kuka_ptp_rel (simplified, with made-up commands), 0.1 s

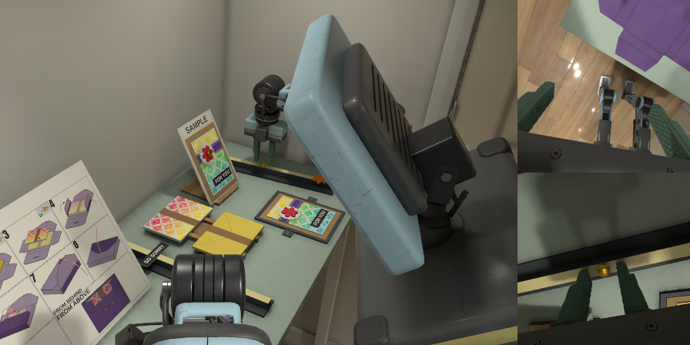R joints 108 84 -75 68 -92 90 87, 430 -693 51, 1 -1 -100, -98 22 -1, 30. L joints 146 51 -87 126 115 -98 77, 382 202 208, 0 0 -100, 0 -100 0, 110. Torso joints 334. Base. Camera 299 577 795, 9 -84 -53, -99 -15 6

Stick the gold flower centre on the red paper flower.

R: PTP_REL {A1 -0.29, A2 -0.14, A3 -0.12, A4 -0.35, A5 0.09, A6 -0.40, A7 -0.21}
